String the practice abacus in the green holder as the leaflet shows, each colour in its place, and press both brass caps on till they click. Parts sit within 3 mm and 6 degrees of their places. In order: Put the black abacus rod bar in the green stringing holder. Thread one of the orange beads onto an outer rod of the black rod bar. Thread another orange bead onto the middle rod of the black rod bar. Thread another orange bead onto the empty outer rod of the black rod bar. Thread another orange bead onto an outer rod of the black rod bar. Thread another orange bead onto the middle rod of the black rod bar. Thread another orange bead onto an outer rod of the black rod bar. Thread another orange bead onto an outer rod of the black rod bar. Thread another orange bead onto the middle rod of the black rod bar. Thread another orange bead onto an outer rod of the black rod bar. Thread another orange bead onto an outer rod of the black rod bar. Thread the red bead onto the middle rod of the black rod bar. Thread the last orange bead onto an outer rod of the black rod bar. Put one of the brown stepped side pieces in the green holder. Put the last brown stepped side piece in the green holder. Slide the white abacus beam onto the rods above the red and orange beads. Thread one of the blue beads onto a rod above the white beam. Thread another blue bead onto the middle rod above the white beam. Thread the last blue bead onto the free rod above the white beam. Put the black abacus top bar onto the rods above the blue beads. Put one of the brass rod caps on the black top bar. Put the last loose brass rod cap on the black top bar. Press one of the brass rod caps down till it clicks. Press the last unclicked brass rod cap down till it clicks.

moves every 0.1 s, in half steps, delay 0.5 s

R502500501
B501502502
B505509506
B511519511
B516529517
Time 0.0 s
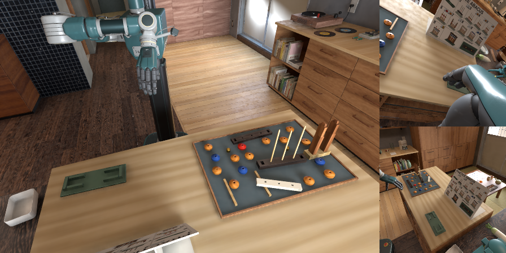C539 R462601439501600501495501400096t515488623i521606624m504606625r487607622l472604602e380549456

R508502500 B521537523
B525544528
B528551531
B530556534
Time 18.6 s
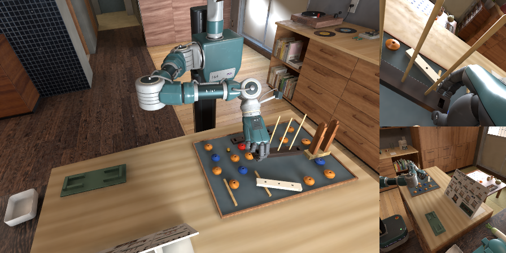C539 R550641377500600500514500401024t515528623i523567625m505567624r490543556l478542551e465589404

R391494497e408510579
R391494497500498500500e419512582
R391496497e421510590
R392496499
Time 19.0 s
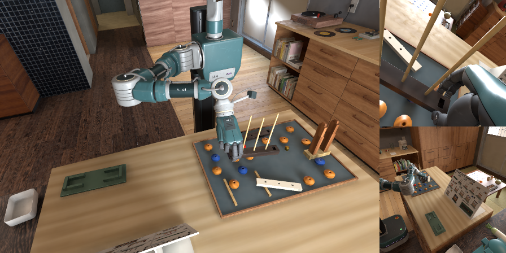C539 R527639376501600500515500401024t515528623i523567625m505567624r490543556l478542551e443590413

R391496497
R389496497499498498500
R389498497
R389498497
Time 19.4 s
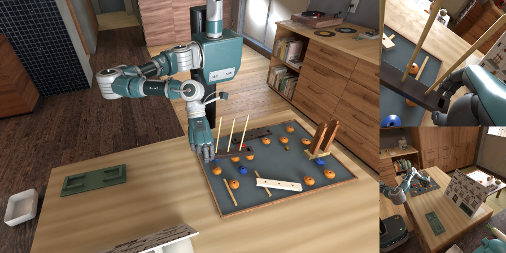C539 R504638375502600500516500401024t515528623i523567625m505567624r490543556l478542551e424591429

R391498497
R391498497
R391498497498498501500
R389500497e489512557
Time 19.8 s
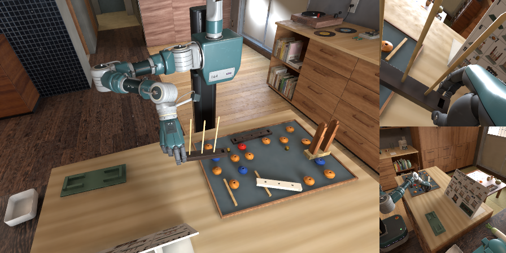C539 R482638375503600501517500402024t515528623i523567625m505567624r490543556l478542551e412593447

R390500499e493512550
R392500499499500498500e494510539
R391500497e496506530
R389504497500498500500
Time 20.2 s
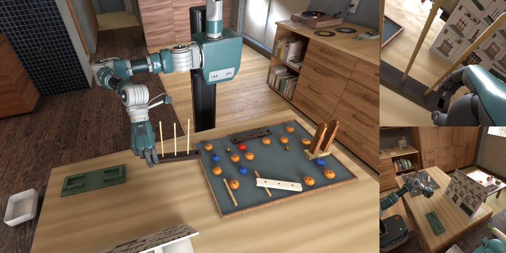C539 R456638373503600501518500402024t515528623i523567625m505567624r490543556l478542551e405595466

R389502497
R392502499
R392504499
R392506499500498500500
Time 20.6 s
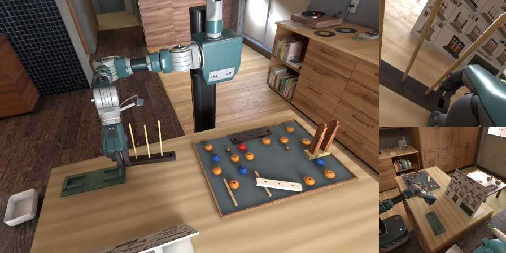C539 R436638372504600501519500402024t515528623i523567625m505567624r490543556l478542551e403597473

R392508499
R398510497
R406510499500500500500i497480493
R431512498
